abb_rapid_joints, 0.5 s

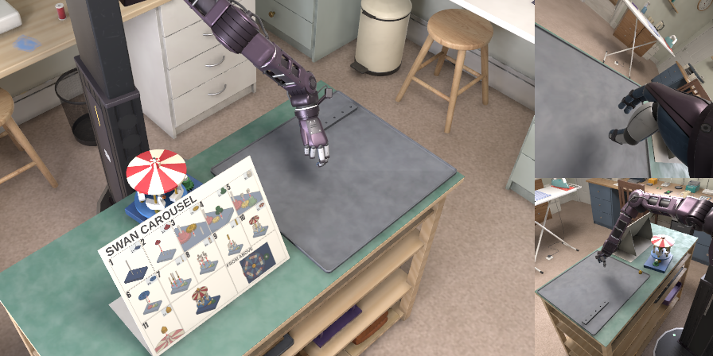R joints -34 90 -17 87 -134 55 -51, 246 -613 919, 0 0 -100, -18 -98 0, 38, tips 13 14 105, 20 65 106, 5 64 106, -8 34 56, -18 32 50. Torso joints 811. Base. Camera -521 -1610 2197, 35 58 -74, 85 -52 0
MoveAbsJ [-34.5,90.0,-16.5,87.0,-133.9,54.5,-50.6], vmax, fine, tool0;
g_MoveTo 38.0;
Set_thumb [12.6,14.0,104.7];
Set_index [20.0,64.5,105.9];
Set_middle [5.2,64.5,105.5];
Set_ring [-8.1,34.0,55.5];
Set_little [-18.0,32.5,50.0];
Set_torso [811.0];
Set_base [0.0,0.0,0.0];

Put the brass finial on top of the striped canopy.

MoveAbsJ [-35.7,97.9,-23.8,93.6,-123.7,56.3,-32.4], vmax, fine, tool0;
g_MoveTo 37.8;
Set_thumb [12.8,13.8,104.7];
Set_index [20.0,64.6,105.8];
Set_middle [5.2,64.6,105.5];
Set_ring [-8.2,34.2,55.6];
Set_little [-17.8,32.5,50.1];
